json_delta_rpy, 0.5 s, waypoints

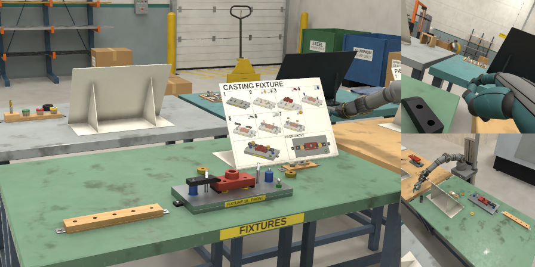R 769 17 58, 38 43 -82, 92 -16 35, 0, tips 28 65 80, 24 92 102, 4 33 54. Base. Camera -791 1320 578, 86 -43 -28, -44 -90 2

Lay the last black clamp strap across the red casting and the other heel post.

{"arm": {"position": {"x": 5.0, "y": 17.6, "z": -8.0}, "rotation": {"roll": 22.0, "pitch": 12.3, "yaw": -15.2}, "thumb": {"thumb_x": 0.4, "thumb_y": 0.3, "thumb_z": 0.0}, "index": {"index_x": 0.0, "index_y": -0.5, "index_z": -0.1}, "middle": {"middle_x": 0.0, "middle_y": 0.0, "middle_z": -0.1}}, "base": {"forward": 0.0, "left": -0.2, "turn_left": 0.0}}
